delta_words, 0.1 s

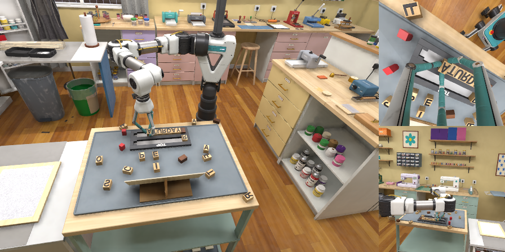R -168 684 781, 2 100 8, 98 -3 19, 27, tips 0 -7 199, 22 11 200, -24 13 200. Base. Camera 721, 4 63 78, 100 -6 0

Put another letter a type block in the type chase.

R right 2 down 5 away 3 tipnear 4 tipright 1 close 15t500502499i493498498m506499498 B500500500
